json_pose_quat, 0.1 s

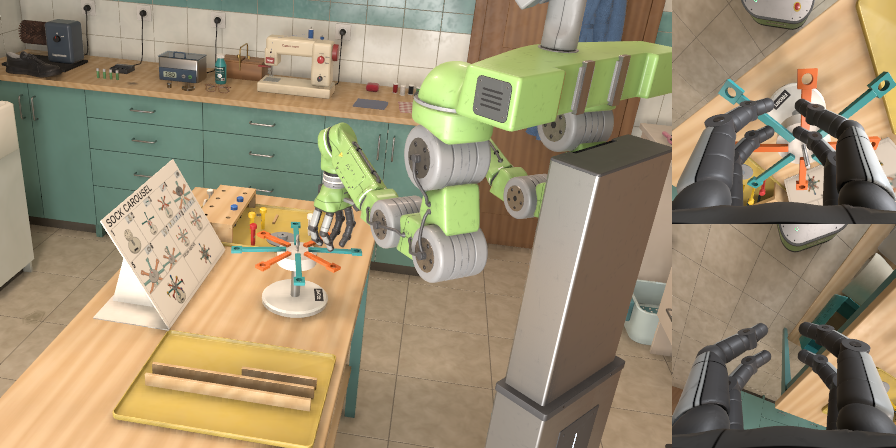R 448 -300 1052, 0 0 -100, 26 97 0, 34, tips 18 -25 146, 18 25 146, -18 25 146, -18 -24 147. L 491 86 1051, -1 0 -100, -10 100 0, 22, tips 18 19 147, 18 -19 147, -18 -19 146, -18 19 146. Base. Camera -637 1083 1809, 67 -60 -43, -64 -76 7
{"right": {"position": [0.448, -0.300, 1.052], "rotation": [0.000, 0.129, 0.992, 0.001], "gripper": 0.034, "thumb": [0.018, -0.025, 0.146], "index": [0.018, 0.025, 0.146], "middle": [-0.018, 0.025, 0.146], "ring": [-0.018, -0.024, 0.147]}, "left": {"position": [0.491, 0.086, 1.051], "rotation": [0.003, 0.049, -0.999, 0.000], "gripper": 0.022, "thumb": [0.018, 0.019, 0.147], "index": [0.018, -0.019, 0.147], "middle": [-0.018, -0.019, 0.146], "ring": [-0.018, 0.019, 0.146]}, "base": [0.000, 0.000, 0.000]}

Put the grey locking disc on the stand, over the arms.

{"right": {"position": [0.448, -0.299, 1.053], "ring": [-0.018, -0.025, 0.147]}, "left": {"position": [0.491, 0.087, 1.051]}, "base": [-0.001, -0.004, 0.009]}
